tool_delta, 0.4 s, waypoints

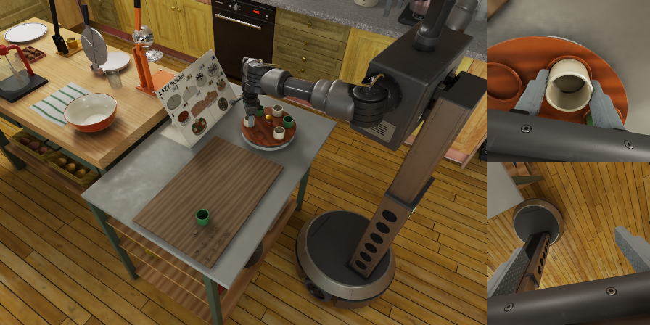R 635 638 1441, 0 100 0, 68 0 73, 110. L 28 1062 1217, 0 100 0, -17 0 98, 50. Base. Camera 1138, 0 75 67, 100 0 0

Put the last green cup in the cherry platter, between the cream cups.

R500500500 L500499501500500500512 B500500500
